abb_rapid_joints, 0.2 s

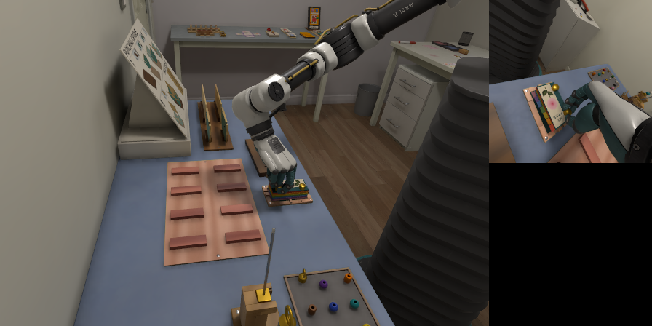R joints -4 50 82 88 -80 -91, 311 -433 812, 0 1 -100, 19 98 1, 5, tips 11 37 123, 25 56 125, 6 59 125, -10 40 62, -21 39 56. Torso joints 435. Base. Camera 892 -176 1310, -70 -44 -57, -56 82 5
MoveAbsJ [-3.8,49.7,82.1,88.1,-80.1,-91.5], vmax, fine, tool0;
g_MoveTo 5.5;
Set_thumb [10.9,36.8,123.1];
Set_index [25.0,55.7,125.0];
Set_middle [6.3,58.9,125.0];
Set_ring [-9.7,40.0,62.0];
Set_little [-20.8,39.4,56.2];
Set_torso [434.5];
Set_base [0.0,0.0,0.0];

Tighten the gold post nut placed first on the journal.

MoveAbsJ [-10.3,53.0,86.4,91.2,-67.6,-81.3], vmax, fine, tool0;
g_MoveTo 0.0;
Set_thumb [20.2,65.8,109.5];
Set_index [20.8,41.3,118.5];
Set_middle [5.2,43.1,116.8];
Set_ring [-9.7,40.0,59.0];
Set_little [-20.8,39.4,54.8];
